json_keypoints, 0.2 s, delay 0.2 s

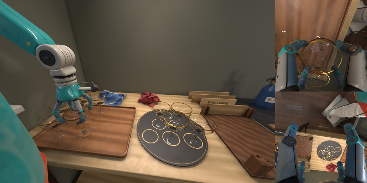R 318 -162 439, 0 0 -100, 0 100 0, 126, tips 0 -73 123, 72 0 123, 0 72 123, -72 0 123. L 204 442 144, 0 1 -100, 4 -100 -1, 84, tips 0 49 123, 49 0 123, 0 -48 123, -49 0 123. Head 42 25. Camera 144 61 380, 67 61 -42, 67 -74 0
{"right": {"points": [317.2, -161.4, 559.0, 317.5, -234.8, 439.2, 317.7, -88.7, 438.8], "thumb": [0.0, -72.6, 123.2], "index": [72.4, 0.0, 123.3], "middle": [0.0, 72.4, 123.3], "ring": [-72.4, 0.0, 123.3]}, "left": {"points": [203.3, 440.3, 264.1, 205.7, 389.5, 143.6, 201.3, 493.5, 144.7], "thumb": [0.0, 49.0, 123.3], "index": [48.8, 0.0, 123.4], "middle": [0.0, -48.4, 123.4], "ring": [-48.8, 0.0, 123.4]}, "head": [0.732, 0.436]}

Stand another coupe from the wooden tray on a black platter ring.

{"right": {"points": [317.7, -161.3, 558.8, 317.9, -234.6, 439.0, 318.0, -88.5, 438.6], "ring": [-72.3, 0.0, 123.3]}, "left": {"points": [292.3, 412.3, 290.6, 298.6, 369.3, 170.2, 285.6, 457.6, 171.1], "thumb": [0.0, 42.6, 123.1], "index": [37.1, 0.0, 123.0], "middle": [0.0, -38.4, 123.4], "ring": [-38.2, 0.0, 123.1]}}
